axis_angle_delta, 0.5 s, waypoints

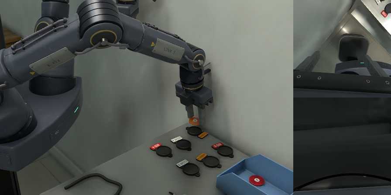R 567 106 55, 13 19 -97, 81 -58 0, 39. L 317 205 259, 0 0 -100, 0 -100 0, 110. Camera 646 -904 653, -21 86 -47, 97 23 0

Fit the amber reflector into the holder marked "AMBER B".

right position: 0.0 0.2 -1.2; rotation: 0.80 -0.60 0.02 2.4; gripper: 3.7
left position: 0.0 0.0 0.0; rotation: 0.56 -0.82 0.10 0.1
